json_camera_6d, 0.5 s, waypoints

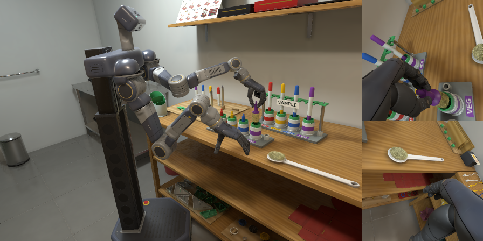R 201 122 950, 9 93 36, 99 -6 -10, 96, tips 15 -12 123, 21 106 124, 4 106 125, -13 107 122, -28 104 102. L 388 -81 1215, 9 93 36, -94 -4 34, 9, tips 15 -32 124, 24 -55 125, 7 -58 125, -10 -43 56, -22 -42 51. Base. Camera 602, -9 -93 -36
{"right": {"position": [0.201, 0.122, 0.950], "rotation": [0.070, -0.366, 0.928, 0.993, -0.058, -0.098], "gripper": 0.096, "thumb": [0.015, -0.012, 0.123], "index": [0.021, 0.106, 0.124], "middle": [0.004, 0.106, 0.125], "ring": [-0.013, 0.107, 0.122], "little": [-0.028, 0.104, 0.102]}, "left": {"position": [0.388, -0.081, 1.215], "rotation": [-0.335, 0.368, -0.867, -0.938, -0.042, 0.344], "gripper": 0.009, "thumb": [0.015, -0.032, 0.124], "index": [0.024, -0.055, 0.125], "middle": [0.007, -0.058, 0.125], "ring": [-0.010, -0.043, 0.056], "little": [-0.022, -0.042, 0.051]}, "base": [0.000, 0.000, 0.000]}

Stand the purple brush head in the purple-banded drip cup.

{"right": {"position": [0.201, 0.122, 0.950], "rotation": [0.070, -0.365, 0.928, 0.994, -0.058, -0.098], "gripper": 0.096, "thumb": [0.015, -0.012, 0.123], "index": [0.021, 0.106, 0.124], "middle": [0.004, 0.106, 0.125], "ring": [-0.013, 0.107, 0.122], "little": [-0.028, 0.104, 0.102]}, "left": {"position": [0.393, -0.054, 1.226], "rotation": [-0.326, 0.377, -0.867, -0.940, -0.032, 0.339], "gripper": 0.000, "thumb": [0.016, -0.046, 0.120], "index": [0.022, -0.049, 0.123], "middle": [0.006, -0.050, 0.122], "ring": [-0.010, -0.043, 0.056], "little": [-0.022, -0.042, 0.051]}, "base": [0.000, 0.000, 0.000]}
